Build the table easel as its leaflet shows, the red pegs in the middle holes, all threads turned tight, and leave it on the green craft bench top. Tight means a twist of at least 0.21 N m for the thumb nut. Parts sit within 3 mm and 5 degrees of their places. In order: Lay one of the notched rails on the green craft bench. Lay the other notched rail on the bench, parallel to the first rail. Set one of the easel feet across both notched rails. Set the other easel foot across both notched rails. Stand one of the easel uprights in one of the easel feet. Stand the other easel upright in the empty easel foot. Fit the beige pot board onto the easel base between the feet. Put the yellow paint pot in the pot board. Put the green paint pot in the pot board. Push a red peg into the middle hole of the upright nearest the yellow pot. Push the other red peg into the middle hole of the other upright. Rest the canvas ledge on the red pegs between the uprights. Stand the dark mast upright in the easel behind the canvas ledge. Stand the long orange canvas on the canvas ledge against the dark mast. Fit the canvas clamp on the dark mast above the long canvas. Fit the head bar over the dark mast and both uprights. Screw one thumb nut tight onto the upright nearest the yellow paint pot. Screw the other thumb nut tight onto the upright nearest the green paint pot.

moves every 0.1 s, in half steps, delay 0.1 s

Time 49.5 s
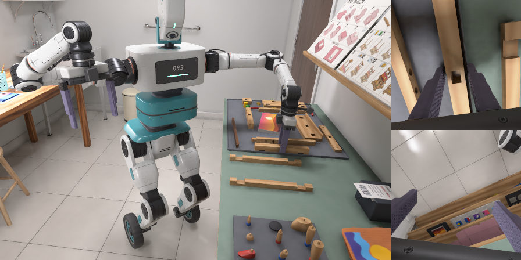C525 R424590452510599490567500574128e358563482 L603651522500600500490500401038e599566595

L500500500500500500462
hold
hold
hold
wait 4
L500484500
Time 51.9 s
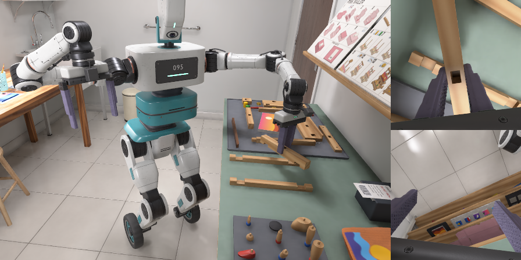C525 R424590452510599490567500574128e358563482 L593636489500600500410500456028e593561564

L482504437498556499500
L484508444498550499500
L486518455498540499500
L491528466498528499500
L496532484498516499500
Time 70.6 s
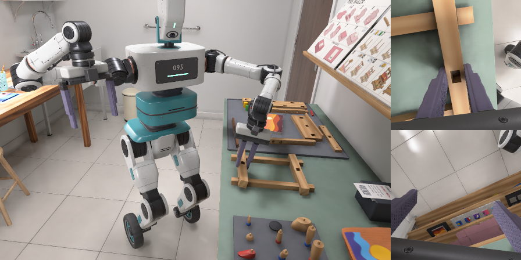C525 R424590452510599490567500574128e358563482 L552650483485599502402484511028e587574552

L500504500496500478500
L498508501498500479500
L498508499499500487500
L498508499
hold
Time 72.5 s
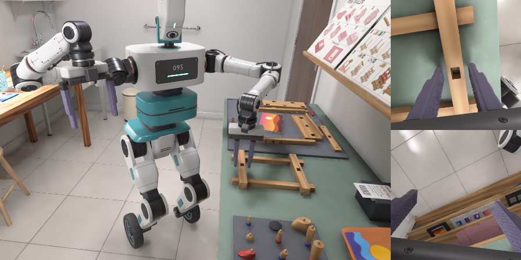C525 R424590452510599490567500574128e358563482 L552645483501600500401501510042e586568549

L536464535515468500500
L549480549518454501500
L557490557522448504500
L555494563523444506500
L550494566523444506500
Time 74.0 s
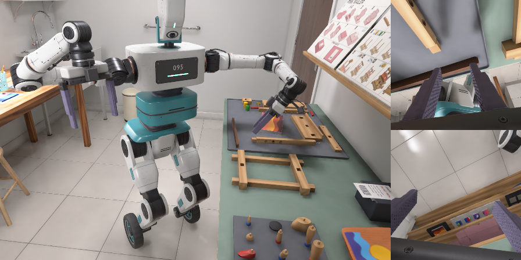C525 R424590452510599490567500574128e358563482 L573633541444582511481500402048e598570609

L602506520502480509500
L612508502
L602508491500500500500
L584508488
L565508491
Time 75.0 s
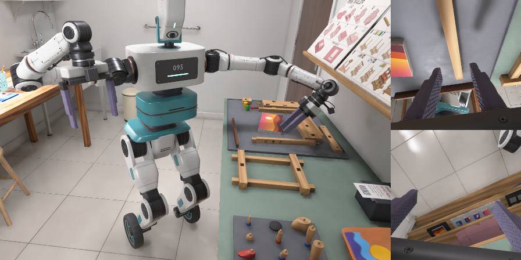C525 R424590452510599490567500574128e358563482 L608636543438578503494500400048e599572595

hold
L502518499
L504536499
L504544499
L502544499
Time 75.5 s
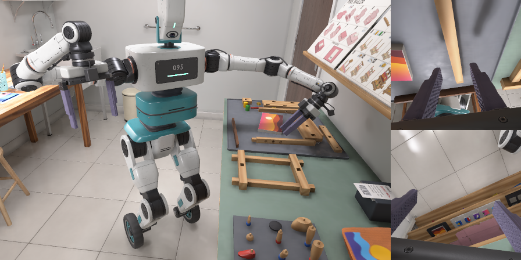C525 R424590452510599490567500574128e358563482 L609639543438579503494500400048e599573594

L500540500
L500534500
L500528500
L500520500
L500510500
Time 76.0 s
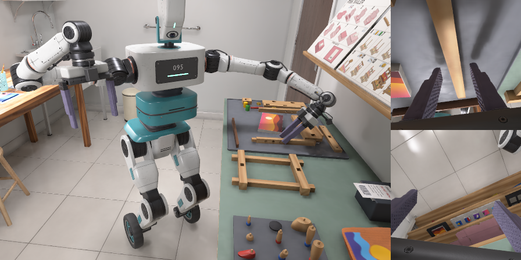C525 R424590452510599490567500574128e358563482 L609650543438579503494500400048e599577591

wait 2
L500500500500500500460
L500500500500500500460
L500500500500500500460
hold
L500498500500500500460
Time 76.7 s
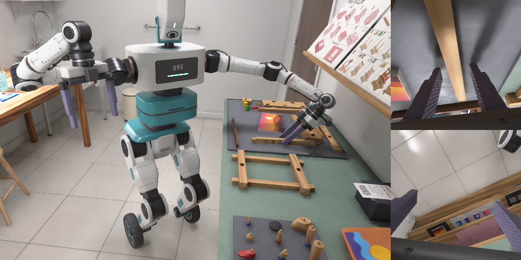C525 R424590452510599490567500574128e358563482 L609651543438579504494500400040e599578591

hold
hold
hold
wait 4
L500486500e502486501
L500468500
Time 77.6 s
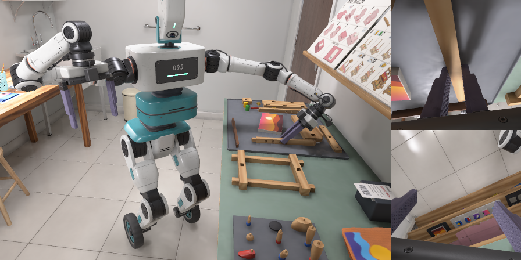C525 R424590452510599490567500574128e358563482 L609650543438579504494500400020e599577591

L500452500
L496442501
L476440504
L450444507
L419464509
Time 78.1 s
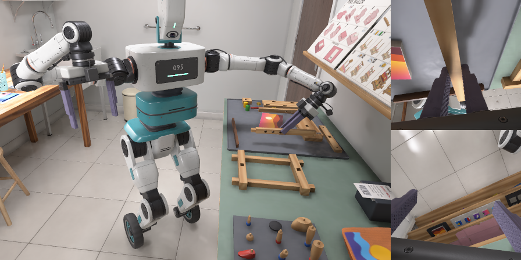C525 R424590452510599490567500574128e358563482 L603635543439579504494500400020e599571600

L393486510
L383494509500500500500
L389484503501500496500
L428456476499500481500
L473428449497502466500
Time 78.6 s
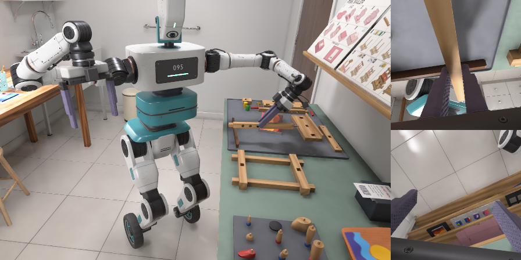C525 R424590452510599490567500574128e358563482 L578631545443582504494500400020e597569614

L509416430498502456500
L530420423497502451500e510452426
L540434416496502447500
L545448411495502445500
L546464409495502443500
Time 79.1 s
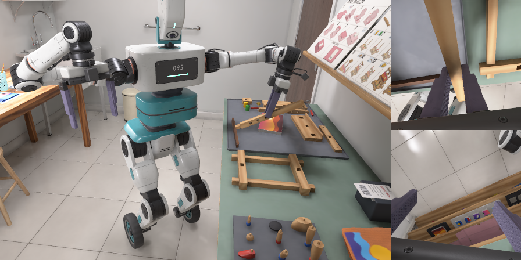C525 R424590452510599490567500574128e358563482 L583611524485599502492501400020e598559599

L546476409493502442500
L546484409493502442500
L548490410493502442500
L546494409493502442500
L544494410493502442500e467482416
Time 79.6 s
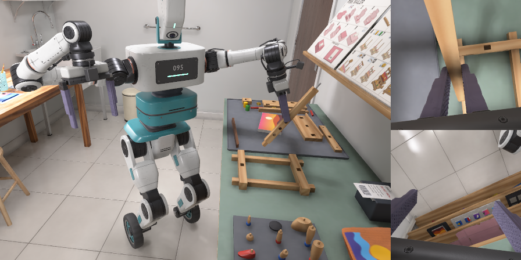C525 R424590452510599490567500574128e358563482 L596605499539592497491500400020e594550574

L542496416495502445500
L537496425495504451500
L529508440496504462500
L521518456495502472500
L513528477498502483500
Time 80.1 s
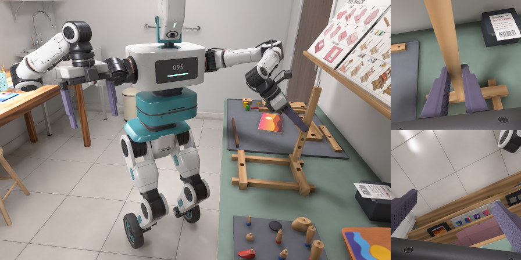C525 R424590452510599490567500574128e358563482 L605604479575565492489500401020e585548553

L506530493
L502518501500500500500
L499506502
hold
hold
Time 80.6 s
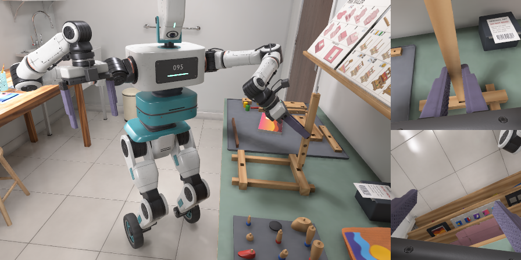C525 R424590452510599490567500574128e358563482 L606609477578562491489500401020e584552550

L502506501
L504510501501500498500
L503510503
L499510502
L500508500
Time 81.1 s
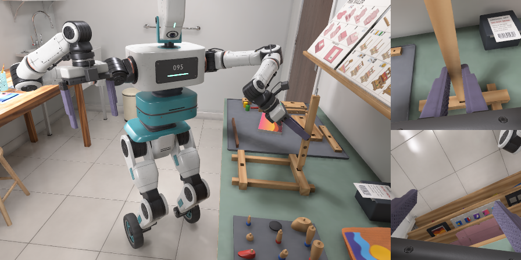C525 R424590452510599490567500574128e358563482 L607611477579561491489500401020e584553550

hold
L499506498500496500500
hold
L501508498
L502508501498504501500
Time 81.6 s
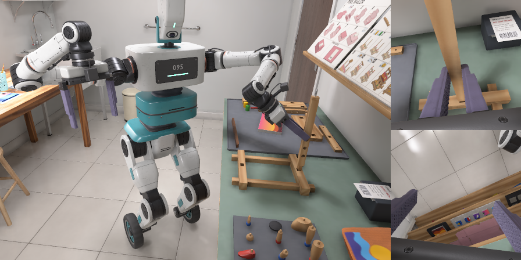C525 R424590452510599490567500574128e358563482 L606611477579561493491501400020e583553548

L502510501498508501500
L502510501499506502500
L502512501
L500512500499496502500
L500516500
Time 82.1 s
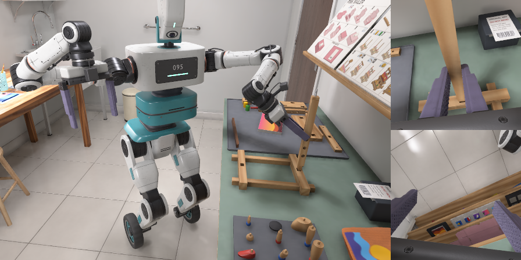C525 R423590452510599490567500574128e358563482 L607611477579561490488500401020e584553550

L501518498
hold
L502518501
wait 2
L502510501
L502500501
L502494501
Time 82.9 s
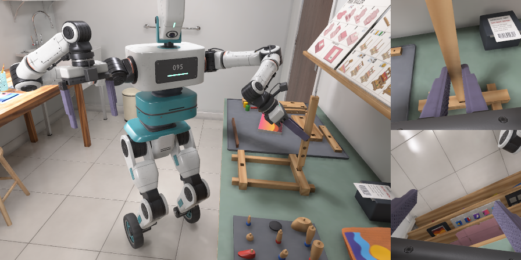C525 R423590452510599490567500574128e358563482 L606611477579560491489500401020e583553549

L500490500
L500486500
L500488500
L500492500
hold
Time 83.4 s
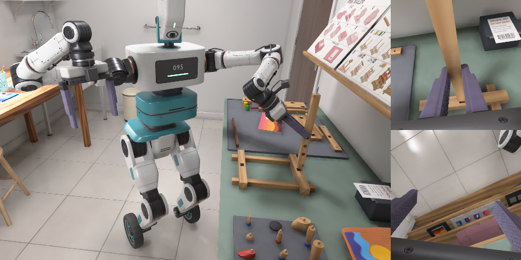C525 R424590452510599490567500574128e358563482 L607609477578561491489500401020e584552550

hold
hold
L500506500501500498500
L498510499499500498500
L498512499
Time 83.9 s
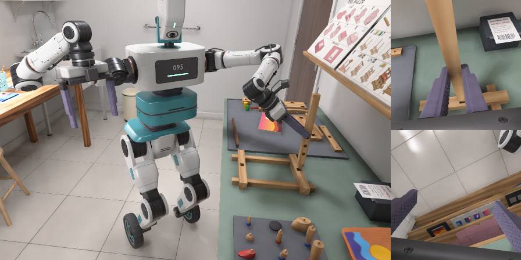C525 R424590452510599490567500574128e358563482 L607609477579561491489500401020e584552550

L500510500
L500508500
L500506500
L498504499500498500500
L500506500500496500500
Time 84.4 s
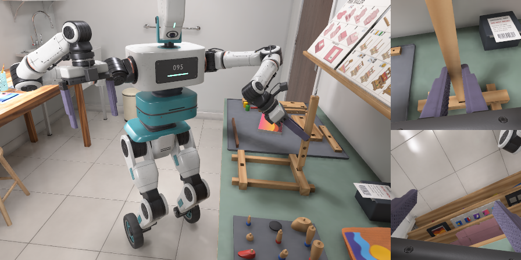C525 R424590452510599490567500574128e358563482 L606611477579560491489499401020e584553549

hold
L502508501499504502500
L502508501499508502500
L502510501499506502500e506496510
Le499494502
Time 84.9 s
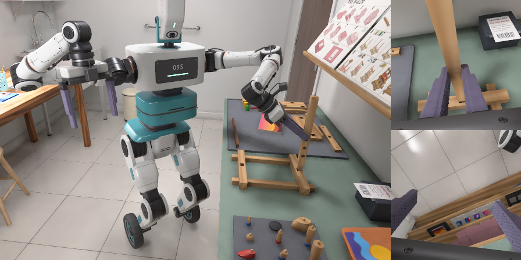C525 R424590452510599490567500574128e358563482 L606611477579560490487499401020e584554550

L500512500501496502500
L502514501
L502516501
L502518501
hold
hold
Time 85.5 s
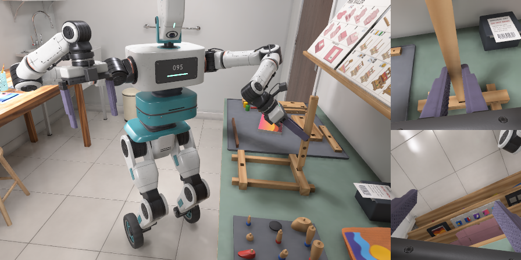C525 R423590452510599490567500574128e358563482 L606611477580560491489500401020e583553549

L502508501
L502500501
L502494501
L500490500
L500486500
L500486500
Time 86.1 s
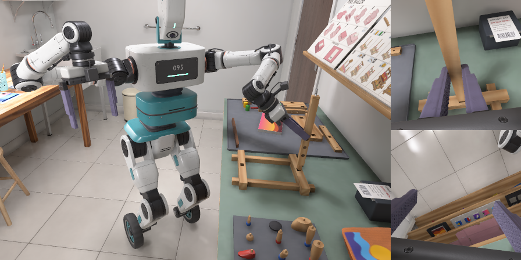C525 R424590452510599490567500574128e358563482 L606610477579561491489500401020e583552550

hold
L500496500
hold
hold
L498504499
L498510499
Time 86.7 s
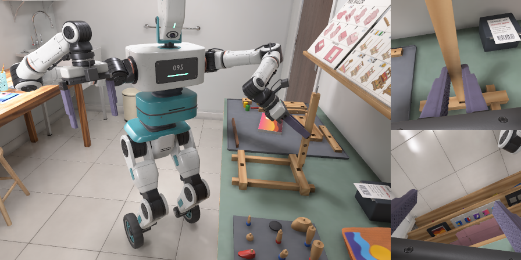C525 R424590452510599490567500574128e358563482 L606608477579561491489500401020e583551550

L498512499
L498510499
L500508500
L500506500
L500504500500496500500
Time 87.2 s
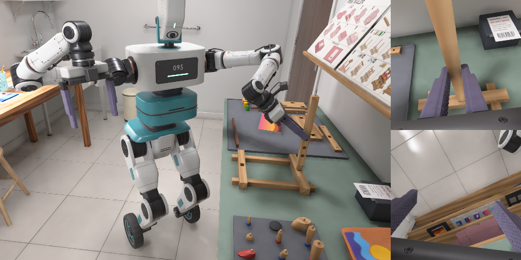C525 R424590452510599490567500574128e358563482 L606611477579561491489500401020e583552549

L498504499
L500504500
L502504501500504500500
L502500501500506500500
L500500500501506498500
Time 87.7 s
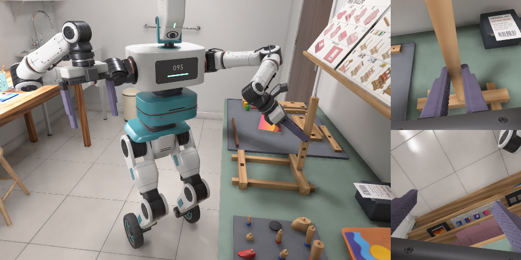C525 R424590452510599490567500574128e358563482 L606612477579561491489500401020e583553549

L499500502501502498500
L499502502500496500500
L500504500
L501506498
hold
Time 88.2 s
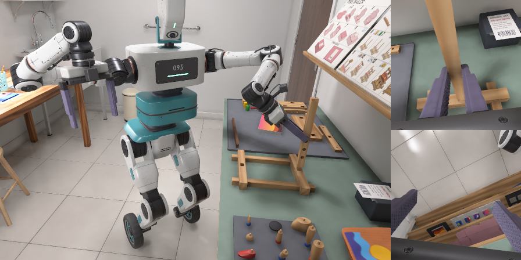C525 R424590452510599490567500574128e358563482 L606613477579561491489500401020e583554549

L500500500
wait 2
L500508500
L502518501
L502520501
L501514502
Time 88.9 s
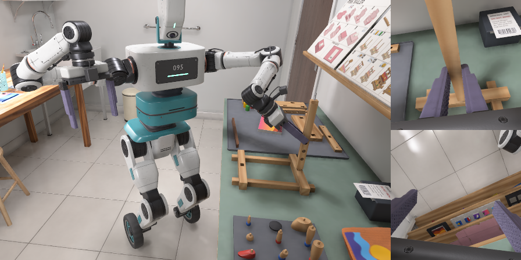C525 R424590452510599490567500574128e358563482 L606615477579561491489500401020e583555549

hold
L500504500
hold
hold
L500504500500500500515
hold
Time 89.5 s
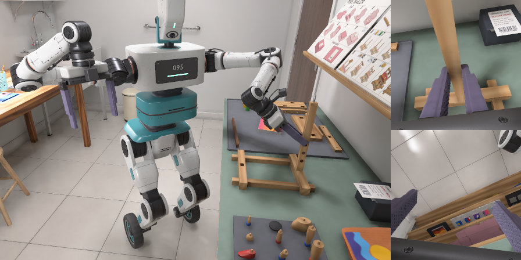C525 R424590452510599490567500574128e358563482 L606617477579561491489500401020e584555549

hold
hold
hold
hold
L498498499
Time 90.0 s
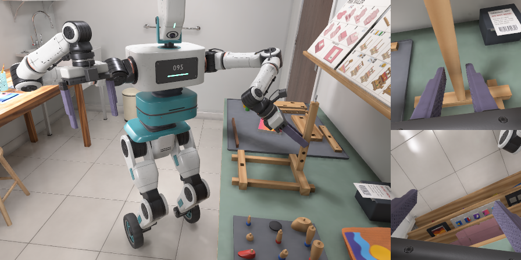C525 R424590452510599490567500574128e358563482 L606617477579561491489500401035e584556549

L489490501
L474480503
L461470506
L452466508500502500500
L453468514500512506500
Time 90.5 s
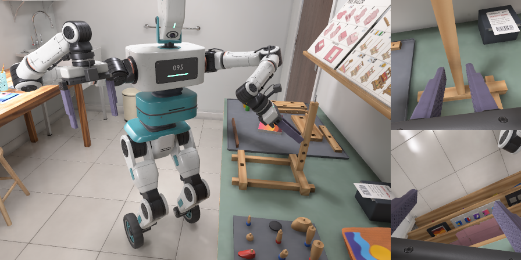C525 R424590452510599490567500574128e358563482 L600612478579561490488499401035e583554548

L458476524503526513500
L476494533507540521500
L492510537510548524500
L499516539512552524500
L498516543514554525500e539508623
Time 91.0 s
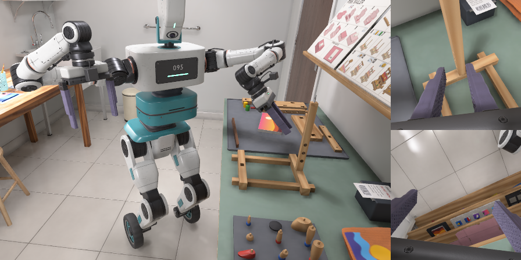C525 R424590452510599490567500574128e358563482 L592610487558575468452500413035e594551571

L496516545516554523500
L495516546517552521500
L497516547520552518500
L499514548522554517500
L499514549525554515500
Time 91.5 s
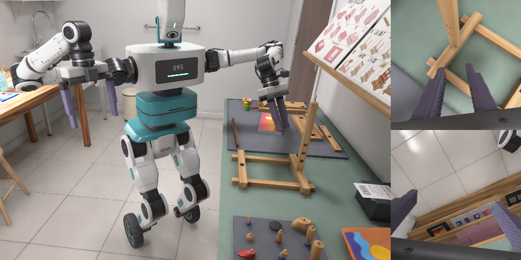C525 R424590452510599490567500574128e358563482 L592614499527588461418500443035e598554594

L498514551526554511500
L500514554527554507500
L502514554528554506500
L502514552526550503500
L503512549523546500500e499496502
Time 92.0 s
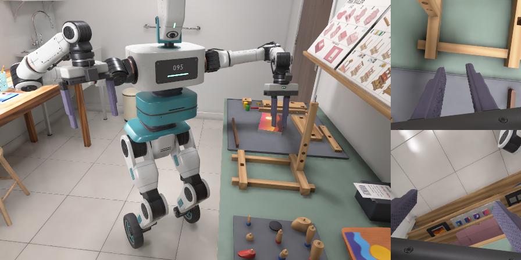C525 R424590452510599490567500574128e358563482 L592618514501598479400500495035e598558603

L505508541519538499500e499490498
L504506532517530498500e500492494
L502504523513522497500e501500496
L502504515509516498500
L502502509504508499500
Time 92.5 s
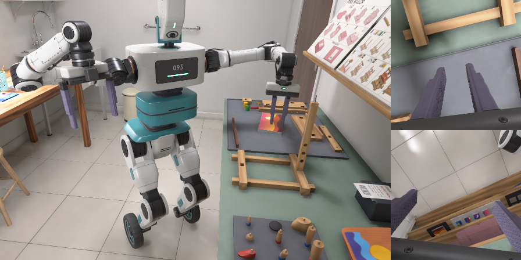C525 R424590452510599490567500574128e358563482 L592619522498600492402500521035e598557602

hold
hold
hold
B500500504
B500500518
L502502501 B500500535
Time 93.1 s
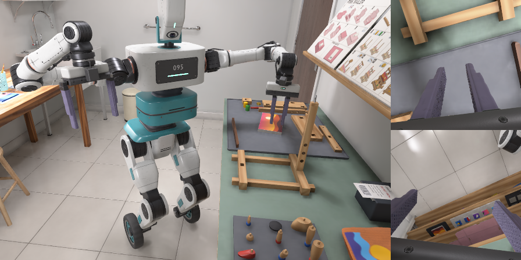C525 R425590452510599491567500575128e358563482 L593620524498600494402500522035e598557603

B500500550
R503500499 L501500503 B500500558
R503500499 B500500559
B500500553
B500500540
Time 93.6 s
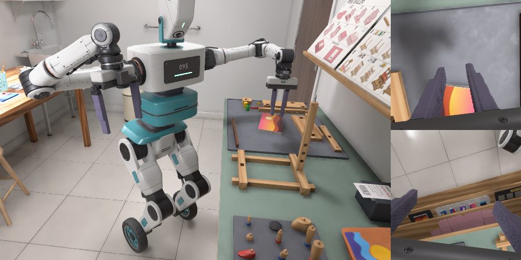C525 R452590446512599493549500587128e381563460 L600620554500600493400500500035e587557632

B500500523
R497500501 L499500497
hold
R498500499
hold
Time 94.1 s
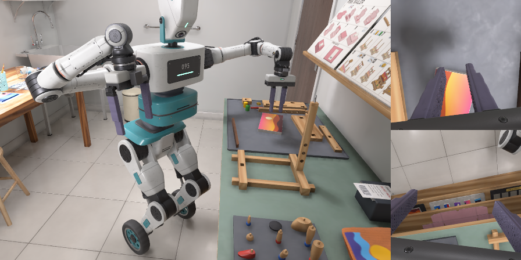C525 R457590446512599494545500589128e386563457 L601620559500600493400500496035e585557637

hold
L505502515504508500503
L514504532509518501506
L523508551514528499500
L530510567518536497504
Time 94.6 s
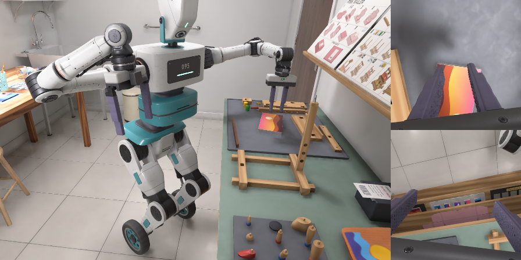C525 R457590446513599493545500589128e386563457 L603620564499600498400500505041e585557637

L535510582522544495500
L542512590525548494503
L545512592524550491500
L545512592523552488500
L546510595524552484500
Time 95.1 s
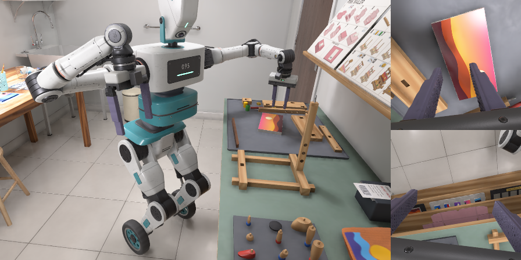C525 R457590445513599494545500589128e386563457 L614623587509598517412500548047e582560645

L547510593522552483500
L548510592520552482500
L548510592519552481500
L547510589516552477500
L548508587513552475500e409552574
